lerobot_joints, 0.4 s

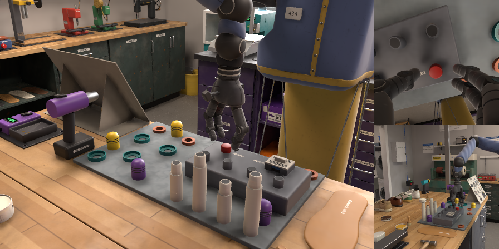R joints 111 20 -119 116 -62 8 -66, 645 -14 983, 0 0 -100, -35 -94 0, 60, tips 0 -42 177, 15 40 178, -15 41 178. Torso joints 755. Base. Camera 1459 473 1428, -73 -56 -39, -61 79 0
{"j1.pos": 110.8, "j2.pos": 19.6, "j3.pos": -119.3, "j4.pos": 116.1, "j5.pos": -62.0, "j6.pos": 8.1, "j7.pos": -66.3, "grip.pos": 40, "thumb_x.pos": 0.0, "thumb_y.pos": -42.4, "thumb_z.pos": 176.7, "index_x.pos": 15.2, "index_y.pos": 40.3, "index_z.pos": 178.4, "middle_x.pos": -15.2, "middle_y.pos": 40.9, "middle_z.pos": 177.8, "t1.pos": 755.3, "forward.pos": 0.0, "left.pos": 0.0, "turn_left.pos": 0.0}

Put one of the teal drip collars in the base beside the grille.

{"j1.pos": 112.7, "j2.pos": 27.8, "j3.pos": -121.5, "j4.pos": 117.4, "j5.pos": -63.1, "j6.pos": 8.6, "j7.pos": -60.7, "grip.pos": 40, "thumb_x.pos": 0.0, "thumb_y.pos": -41.9, "thumb_z.pos": 176.8, "index_x.pos": 15.2, "index_y.pos": 41.1, "index_z.pos": 178.4, "middle_x.pos": -15.2, "middle_y.pos": 40.2, "middle_z.pos": 178.3, "t1.pos": 755.7, "forward.pos": 0.0, "left.pos": 0.0, "turn_left.pos": 0.0}
